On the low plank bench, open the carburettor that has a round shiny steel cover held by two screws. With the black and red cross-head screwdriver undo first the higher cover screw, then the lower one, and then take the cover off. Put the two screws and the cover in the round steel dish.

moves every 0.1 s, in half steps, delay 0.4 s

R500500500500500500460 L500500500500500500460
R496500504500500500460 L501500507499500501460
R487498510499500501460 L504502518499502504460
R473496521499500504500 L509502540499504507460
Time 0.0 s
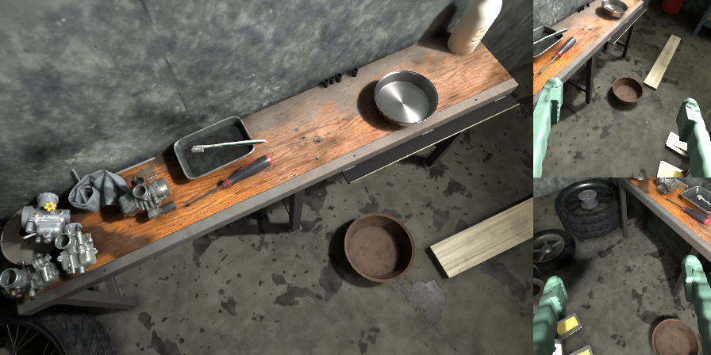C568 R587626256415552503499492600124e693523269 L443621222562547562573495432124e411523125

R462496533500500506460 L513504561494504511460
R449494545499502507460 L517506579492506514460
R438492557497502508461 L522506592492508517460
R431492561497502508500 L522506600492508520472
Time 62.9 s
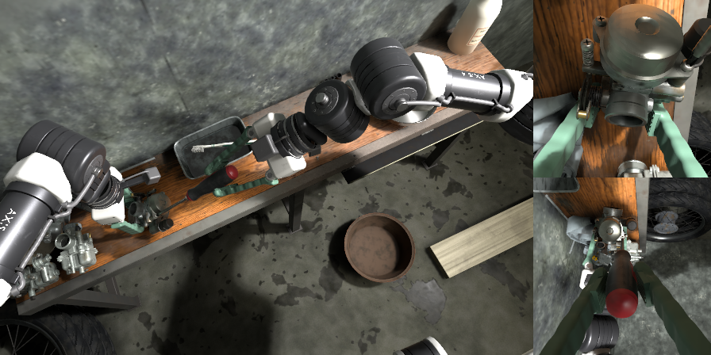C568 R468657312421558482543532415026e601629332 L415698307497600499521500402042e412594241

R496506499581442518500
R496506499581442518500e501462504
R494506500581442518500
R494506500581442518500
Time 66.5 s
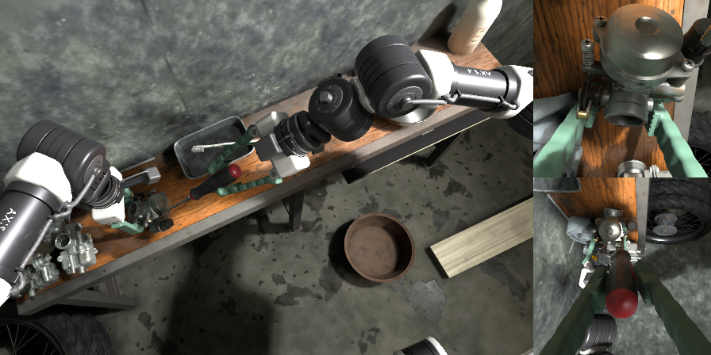C568 R469656312421559482535519408026e601628332 L415698307497600499521500402042e412594241

R500500500422560482500
R500502500422560482500
R500500500442542488500
R500500500472518494500
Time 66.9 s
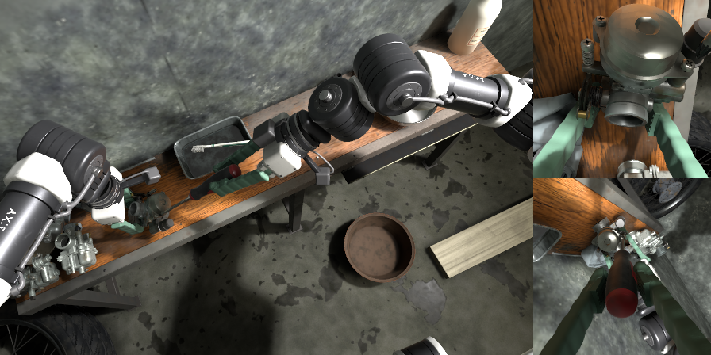C568 R469656312421559482491459409026e599634331 L415698307497600499521500402042e412594241

R500500500493504499500
hold
hold
R497502503
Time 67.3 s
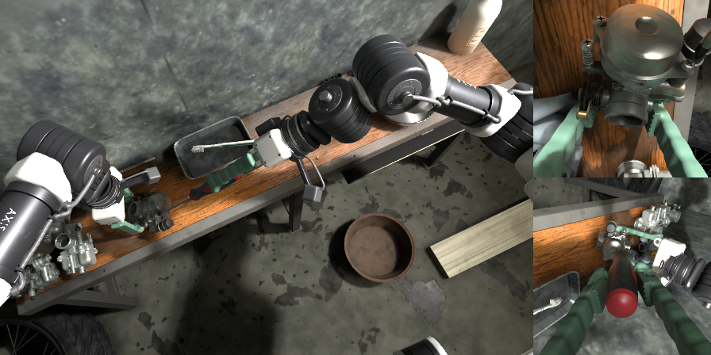C568 R469656312421559482455424453026e597640328 L415698307497600499521500402042e412594241

R494502503
R494504503
R494504500
R494504497
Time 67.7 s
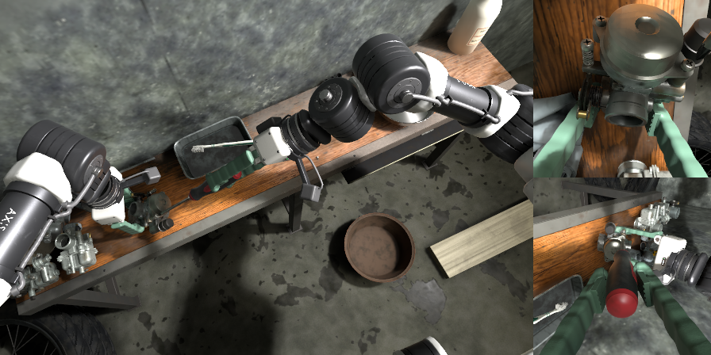C568 R469656312421559482453423456026e597640328 L415698307497600499521500402042e412594241

R494504497
R496504499520486506500
R496504499552462512500
R496504499572446518500
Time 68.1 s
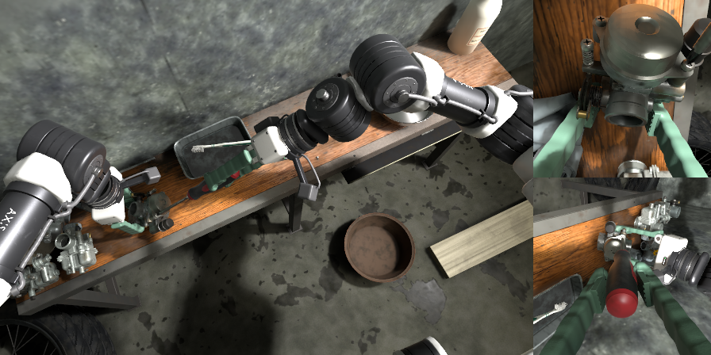C568 R468657312421558482453423456026e596640328 L415698307497600499521500402042e412594241

R496504499579442519500
R496504499581440518500
R494504497581440518500e507470510
R496504499581440518500
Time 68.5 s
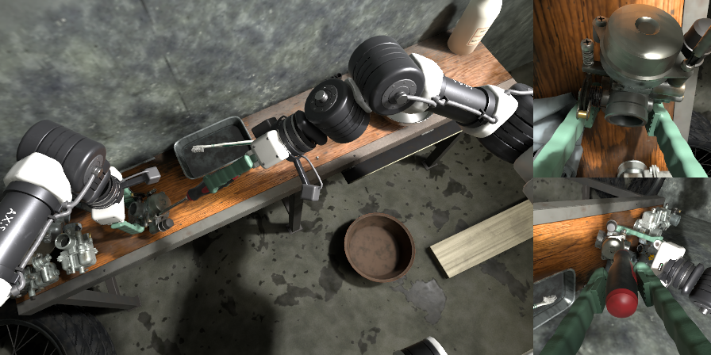C568 R468657312421559482464431437026e596639328 L415698307497600499521500402042e412594241

R496506499579442519500
R496506499579442519500
R496506499581440518500e506468508
R496504499581440518500
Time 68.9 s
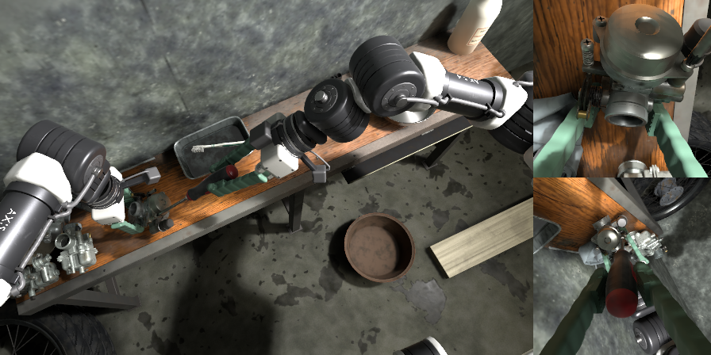C568 R468657312421558482508480402026e599633331 L415698307497600499521500402042e412594241

R496506499581442518500
R496506499581442518500
R496506499581442518500e503462506
R496506499581442518500
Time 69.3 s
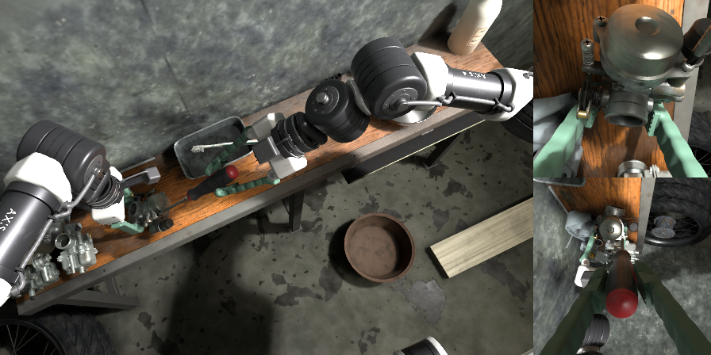C568 R468657312421558481547540421026e601627332 L415698307497600499521500402042e412594241

R496506499581442518500
R494506500582442519500
R494506500582442519500
R494506500581442518500
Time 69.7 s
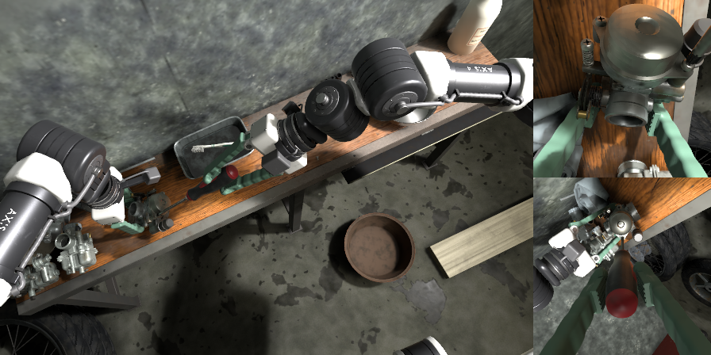C568 R468657312421558481561575474026e603621334 L415698307497600499521500402042e412594241

R494506500581442518500e494462500
R494506500582442519500
R494506500582442519500
R494506500581442518500
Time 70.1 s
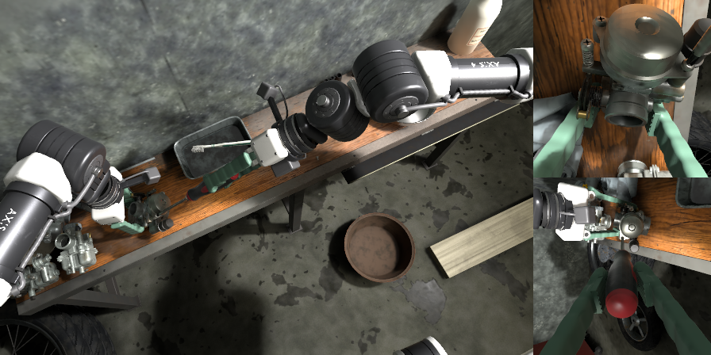C568 R468657312421558481540573555026e604614334 L415698307497600499521500402042e412594241

R494506500581442518500
R496506499582442519500e494462497
R499502499567454515500
R506496500534476508500
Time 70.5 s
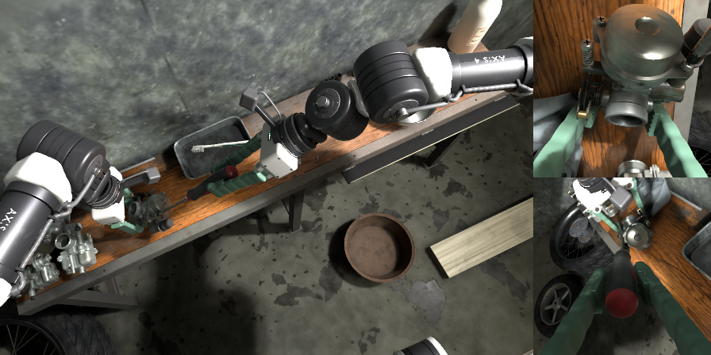C568 R468657312421558481497528596026e604607334 L415698307497600499521500402042e412594241

R508494503494504497500
R507496504455534489500
R501498501429552483500
R500500500422558482500
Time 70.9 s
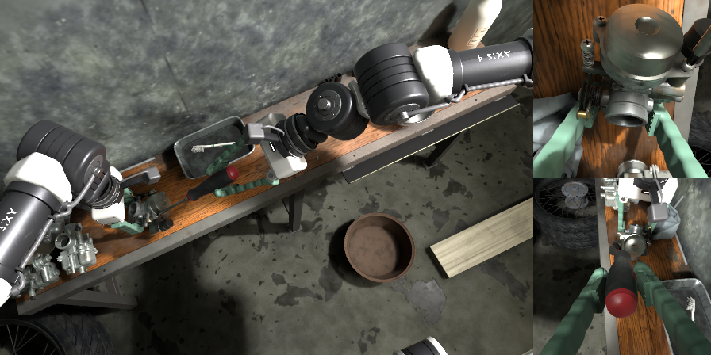C568 R468657312421558481461476589026e604600334 L415698307496600499521500402042e412594241

R500500500422558482500e501528501
R500500500422558482500
R500500503421558481500
R500502503421558481500
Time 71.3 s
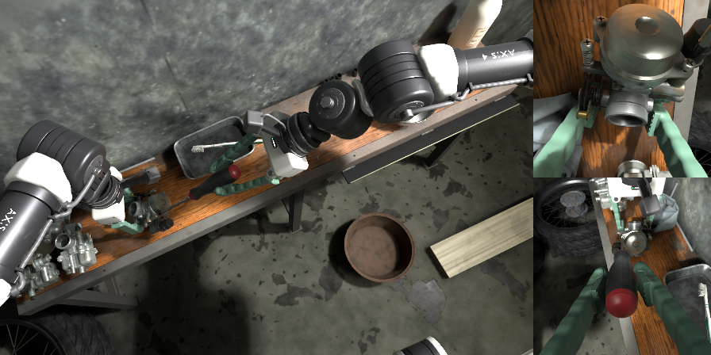C568 R469656312421558482476498597026e605603334 L415698307496600499521500402042e412594241

R500500500422560482500e496528499
R499500499422560482500
R499500499422558482500
R499500501421558481500e494530497
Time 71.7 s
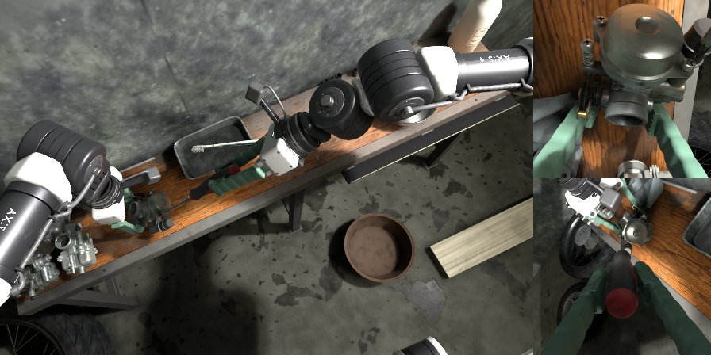C568 R469656312421559481521554581026e605610335 L415698307497600499521500402042e412594241

R500500500419558482500
R500500500421558481500e497526497
R500500500421558481500
R499500501422558482500
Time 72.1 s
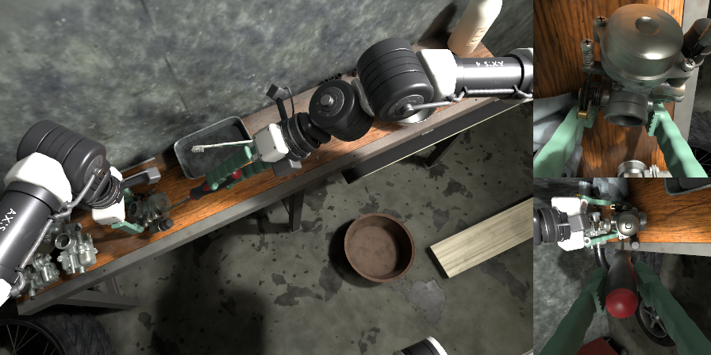C568 R469656312421559482555581521026e605617334 L415698307496600499521500402042e412594241

R500502500422560482500e494526494
R500500500421560481500
R500498500421558481500
R500500500419558482500
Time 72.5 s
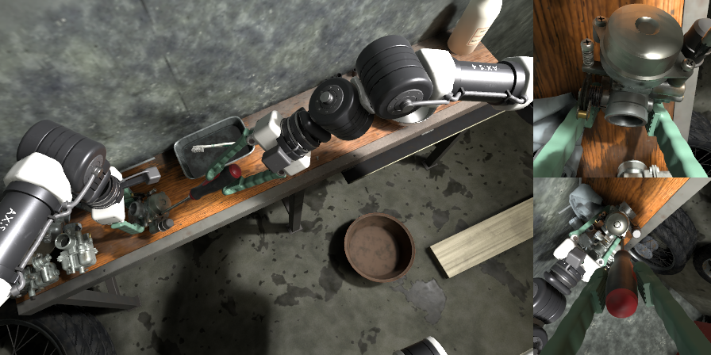C568 R469656312421559482559562448026e603623333 L415698307497600499521500402042e412594241

R499500501421558483500
R499502501422558482500e490524493
R500500500421558481500
R500500500421558481500e484532487
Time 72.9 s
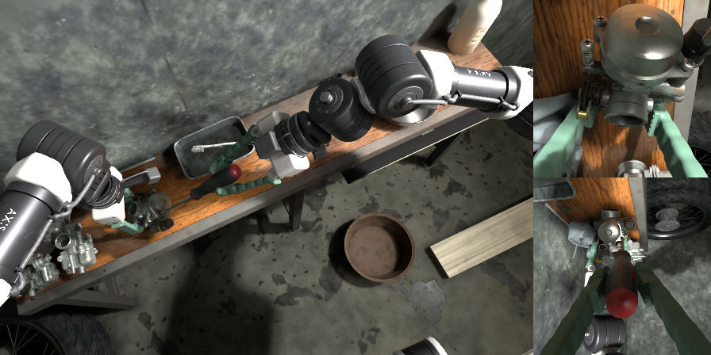C568 R469656312421559482534518408026e601629332 L415698307496600499521500402042e412594241

R500500500421558481500
R497500500431552485500
R499500501462530490500
hold
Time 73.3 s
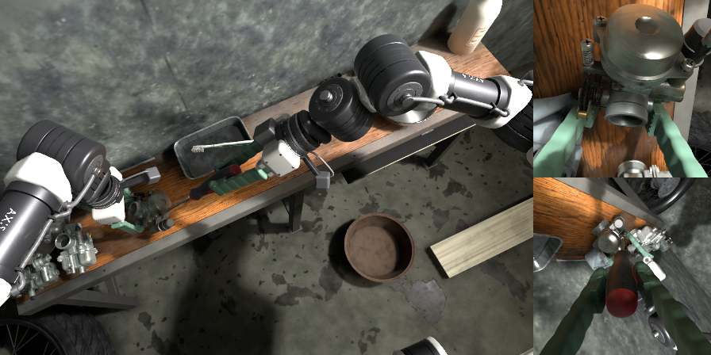C568 R469656312421559482490458410026e599635330 L415698307497600499521500402042e412594241

R500500500
R500502500500500500500
hold
R497502500
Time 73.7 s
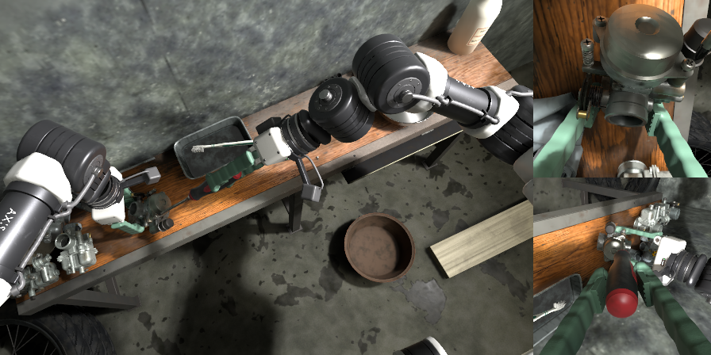C568 R469656312421559482453424455026e596640328 L415698307497600499521500402042e412594241

R494502500
R494504500
R494504500
R493504499
R493504499508492503500
